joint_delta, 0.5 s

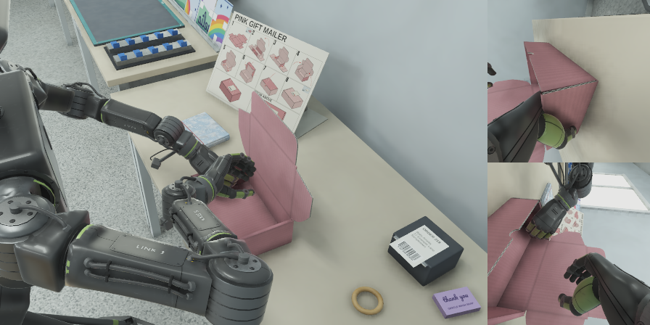R joints 82 40 -112 128 -11 -61 39, 480 -51 987, 84 -13 -52, 26 95 19, 30, tips 15 24 124, 21 69 125, 4 70 125, -13 70 121, -27 72 109. L joints 32 44 -57 105 -140 38 123, 509 132 831, 73 11 -67, 1 98 17, 7, tips 14 -35 123, 21 -58 124, 4 -54 126, -12 -56 121, -27 -58 109. Torso joints 456. Base. Camera 149 -746 1733, 32 68 -66, 90 -43 -1

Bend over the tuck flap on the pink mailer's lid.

R470327713474634094620499t500499500i500499500m500501499r500499500 L484499499490478479498494t502492498i500500500m500505498r500500499l500500500 B500500500
